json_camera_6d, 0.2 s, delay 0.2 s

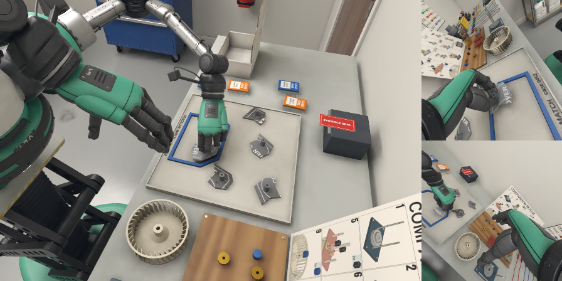R -131 -10 456, -2 67 74, 100 3 0, 96, tips 15 -12 123, 21 106 124, 4 106 125, -13 107 122, -28 104 102. L -14 14 787, -2 67 75, 3 -75 67, 7, tips 16 -35 125, 24 -57 125, 7 -56 126, -10 -41 61, -21 -40 55. Base. Camera 653, 2 -66 -75
{"right": {"position": [-0.131, -0.010, 0.456], "rotation": [0.020, -0.743, 0.669, 1.000, 0.027, 0.000], "gripper": 0.096, "thumb": [0.015, -0.012, 0.123], "index": [0.021, 0.106, 0.124], "middle": [0.004, 0.106, 0.125], "ring": [-0.013, 0.107, 0.122], "little": [-0.028, 0.104, 0.102]}, "left": {"position": [-0.014, 0.014, 0.787], "rotation": [-0.999, -0.037, 0.009, 0.033, -0.745, 0.666], "gripper": 0.007, "thumb": [0.016, -0.035, 0.125], "index": [0.024, -0.057, 0.125], "middle": [0.007, -0.056, 0.126], "ring": [-0.010, -0.041, 0.061], "little": [-0.021, -0.040, 0.055]}, "base": [0.000, 0.000, 0.000]}

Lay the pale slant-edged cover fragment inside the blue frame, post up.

{"right": {"position": [-0.131, -0.010, 0.456], "rotation": [0.020, -0.743, 0.669, 1.000, 0.027, 0.000], "gripper": 0.096, "thumb": [0.015, -0.012, 0.123], "index": [0.021, 0.106, 0.124], "middle": [0.004, 0.106, 0.125], "ring": [-0.013, 0.107, 0.122], "little": [-0.028, 0.104, 0.102]}, "left": {"position": [-0.016, 0.016, 0.788], "rotation": [-0.997, -0.070, 0.037, 0.077, -0.755, 0.652], "gripper": 0.000, "thumb": [0.016, -0.040, 0.124], "index": [0.023, -0.054, 0.125], "middle": [0.007, -0.054, 0.125], "ring": [-0.010, -0.042, 0.060], "little": [-0.021, -0.040, 0.055]}, "base": [0.000, 0.000, 0.000]}
